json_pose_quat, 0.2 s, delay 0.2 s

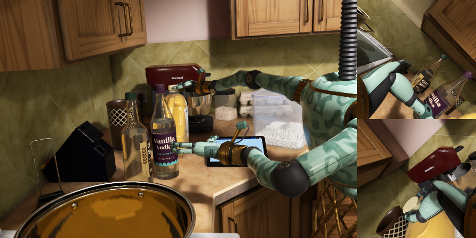R 488 -664 1197, 99 -9 -10, -9 -100 0, 25, tips 12 12 104, 12 63 105, 5 36 60. L 455 -121 1120, 31 -95 0, -95 -31 0, 81, tips 13 31 89, 18 -110 90, 4 -110 91. Camera 514 840 1448, -2 -97 -26, -100 4 -7
{"right": {"position": [0.488, -0.664, 1.197], "rotation": [0.029, 0.742, -0.035, 0.669], "gripper": 0.025, "thumb": [0.012, 0.012, 0.104], "index": [0.012, 0.063, 0.105], "middle": [0.005, 0.036, 0.060]}, "left": {"position": [0.455, -0.121, 1.120], "rotation": [0.417, 0.571, -0.417, 0.571], "gripper": 0.081, "thumb": [0.013, 0.031, 0.089], "index": [0.018, -0.110, 0.090], "middle": [0.004, -0.110, 0.091]}}

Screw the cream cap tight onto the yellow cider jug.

{"right": {"position": [0.488, -0.663, 1.187], "rotation": [0.087, 0.736, -0.100, 0.664], "gripper": 0.009, "thumb": [0.017, 0.053, 0.089], "index": [0.019, 0.025, 0.088], "middle": [0.005, 0.036, 0.056]}, "left": {"position": [0.454, -0.119, 1.121], "rotation": [0.416, 0.572, -0.417, 0.571], "thumb": [0.013, 0.032, 0.089], "index": [0.018, -0.110, 0.089], "middle": [0.004, -0.111, 0.092]}}
